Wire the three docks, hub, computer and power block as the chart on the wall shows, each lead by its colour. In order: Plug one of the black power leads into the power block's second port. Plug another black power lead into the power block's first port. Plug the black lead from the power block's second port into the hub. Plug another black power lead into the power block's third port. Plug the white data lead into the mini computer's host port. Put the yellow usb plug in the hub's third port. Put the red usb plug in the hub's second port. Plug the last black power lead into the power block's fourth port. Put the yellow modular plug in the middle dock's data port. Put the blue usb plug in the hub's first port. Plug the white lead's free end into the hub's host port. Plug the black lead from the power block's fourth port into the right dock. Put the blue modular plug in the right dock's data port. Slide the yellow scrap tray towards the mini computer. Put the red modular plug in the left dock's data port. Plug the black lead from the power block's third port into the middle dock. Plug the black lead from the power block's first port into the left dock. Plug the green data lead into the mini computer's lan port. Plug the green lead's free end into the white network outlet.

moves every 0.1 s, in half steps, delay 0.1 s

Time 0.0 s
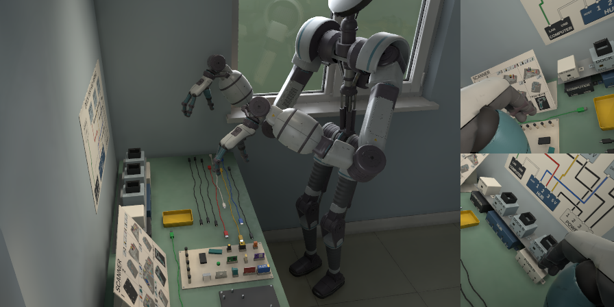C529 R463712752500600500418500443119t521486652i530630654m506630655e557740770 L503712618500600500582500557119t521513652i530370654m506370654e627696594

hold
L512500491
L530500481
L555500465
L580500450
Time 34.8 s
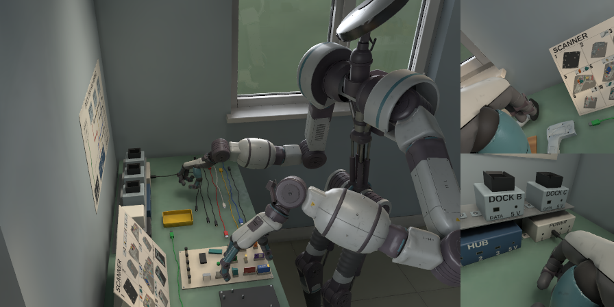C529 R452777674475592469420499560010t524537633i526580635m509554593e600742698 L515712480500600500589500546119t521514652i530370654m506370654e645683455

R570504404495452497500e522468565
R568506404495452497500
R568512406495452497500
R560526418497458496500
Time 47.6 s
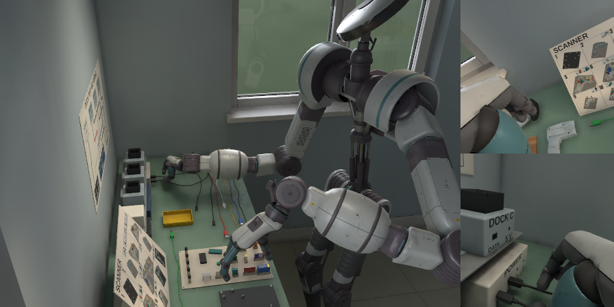C529 R421780705450586510475475594008t523538633i526579635m509554587e568745682 L515712480500600501589500546119t521514652i530370654m506370654e645683455

R561486444491448494500e589482587
R559494436491448494500m499501502e576474592
R561498432490448492500e562464596
R561502434490448490500m500500501e551456602
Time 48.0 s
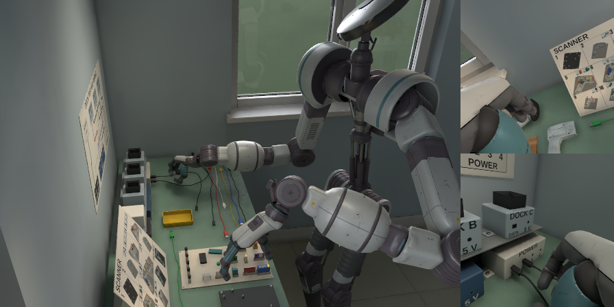C529 R434777692455588488443482580010t524536633i526580635m508554592e586742699 L515712480500600501589500546119t521514652i530370654m506370654e645683455

R559498432490446492500e536446607
R559504432492446489500e523438612
R559504432492448487500e506432609
R557502433494448487500e489426606
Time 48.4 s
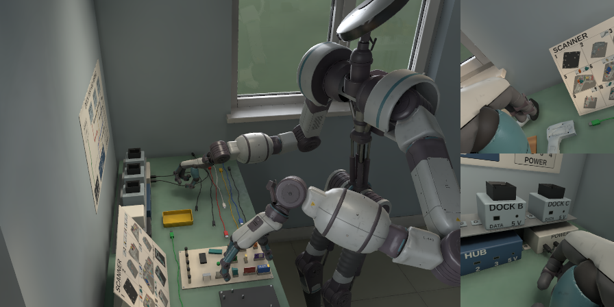C529 R447778678469590470417490556010t524536633i526580635m509554593e594732719 L515712480500600501589500546119t521514652i530370654m506370654e645683455

R559508432494448487500e474422600
R559518434496448487500e462420594
R549528444496456489500e456432573
R537536459497464492500e458450548
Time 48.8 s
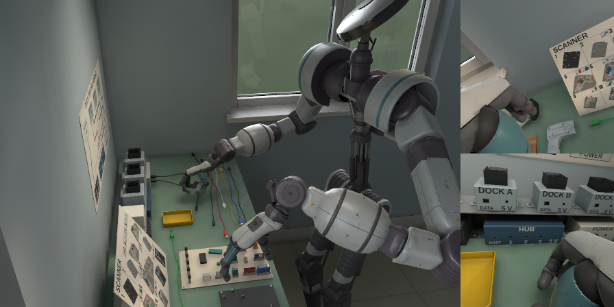C529 R459781663489591461403498524010t524536633i526580635m509554593e590718737 L515712480500600501589500546119t521513652i530370654m506370654e645683455

R528542473499474492500e465466531
R519538484499482494500e473478519
R509520492e483488509
R504510499
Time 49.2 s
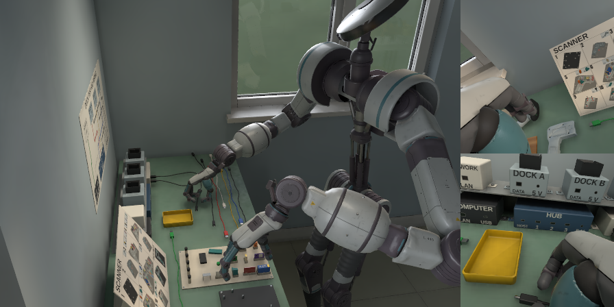C529 R465788658499591459400502508010t524536633i526580635m509554593e584712744 L515712480500600500589500546119t521514652i530370654m506370654e645683455

hold
hold
hold
hold
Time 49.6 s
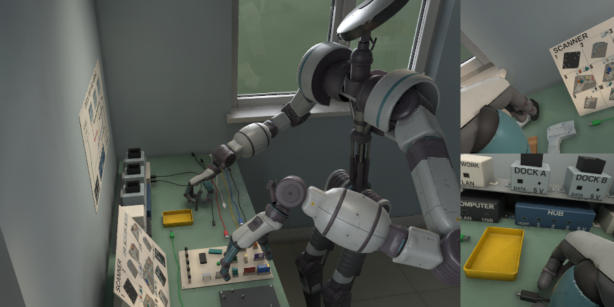C529 R465789658499591459400503507010t524536633i526580635m509554593e583711744 L515712480500600501589500546119t521514652i530370654m506370654e645683455

R493502497500498500500
R489506496500496500500
R486512490500494500500
R486518488
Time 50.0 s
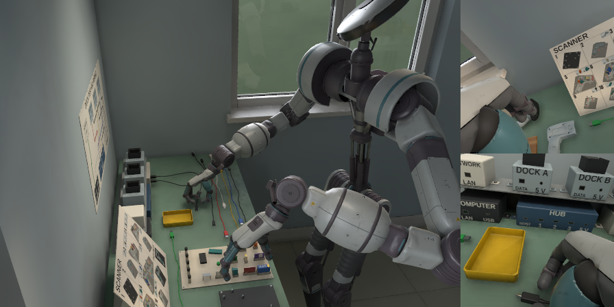C529 R464789657500591459400503505010t524536633i526580635m509554593e581711744 L515712480500600500589500546119t521513652i530370654m506370654e645683455

R490520488500498500500
R496518487
R499514492
R501512496
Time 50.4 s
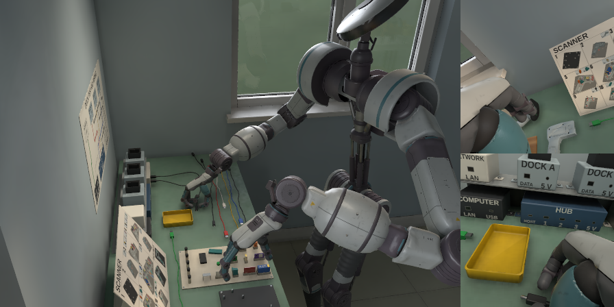C529 R462793655501591459400503504010t524536633i526580635m509554593e578712742 L515712480500600500589500546119t521514652i530370654m506370654e645683455

hold
R500502500
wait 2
R500502500t500503500i500497500
R500504498t500505500i500496500
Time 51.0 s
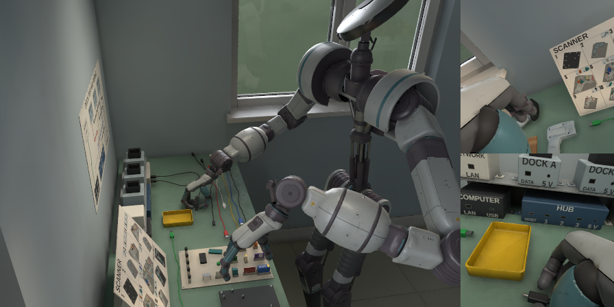C529 R462794654501591459400503504010t524536633i526580635m509554593e578713741 L515712480500600501589500546119t521513652i530370654m506370654e645683455

Ri500496500
Ri500496501
R500502500t500502501i500496501
Ri500496500
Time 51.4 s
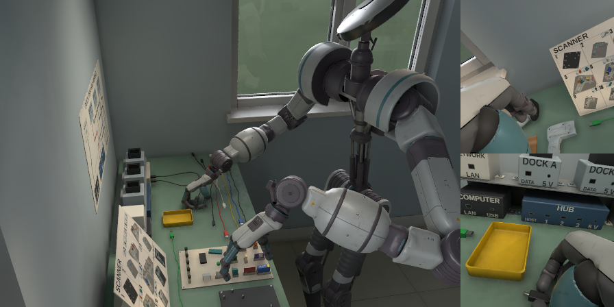C529 R462794654501591459400502504003t524541633i527575635m509554593e578714741 L515712480500600501589500546119t521514652i530370654m506370654e645683455

Rt500503500i500495500
R500502500t500499500i500499500
R500496500t501505497i501495497m500500498
R500490500t501512494i502489493m500499496
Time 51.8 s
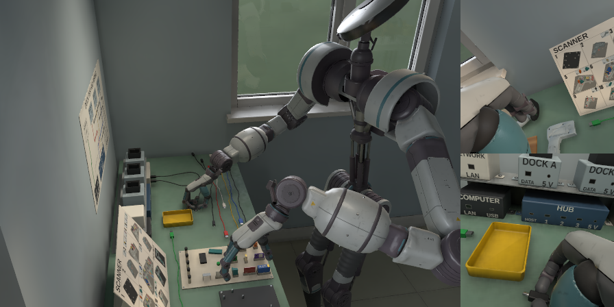C529 R462794654501591459400502504000t524542633i527572636m509554593e578714741 L515712480500600501589500546119t521514652i530370654m506370654e645683455

R500478500t502514493i503487492
R500470500t501509496i502491495m500500496
R500466500t501506498i501493497m500500496
R500468500m500500496
